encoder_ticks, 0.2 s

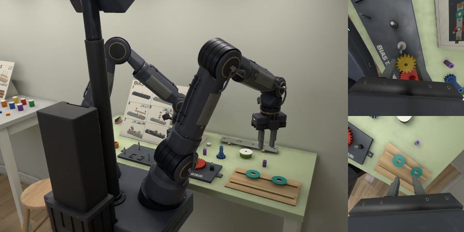R joints 18 5 -8 102 -19 65 -59, 356 -418 153, 0 0 -100, 64 -76 0, 33. L joints -58 43 -12 106 -7 46 122, 316 -83 53, 0 0 -100, 93 -37 0, 51. Torso joints 493. Base. Camera -662 -608 663, 81 46 -37, 48 -87 -2
2254,2103,1959,3211,1831,2790,1375,33,1389,2543,1917,3257,1965,2575,3439,51,493,0,0,2048

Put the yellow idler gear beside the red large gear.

2254,2103,1959,3211,1831,2790,1375,33,1392,2556,1916,3263,1965,2556,3439,43,493,0,0,2048
